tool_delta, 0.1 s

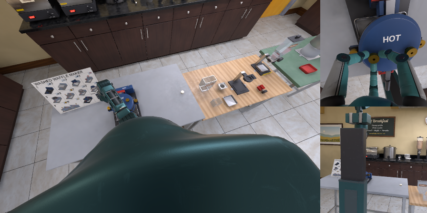R -351 726 373, 11 99 -2, 94 -11 -31, 28, tips 0 -21 151, 19 11 152, -20 11 152. Base. Camera 897, 0 90 43, 100 0 0

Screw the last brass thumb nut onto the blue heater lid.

R501500498500505443510t500494501i504503500m496502500 B500500500
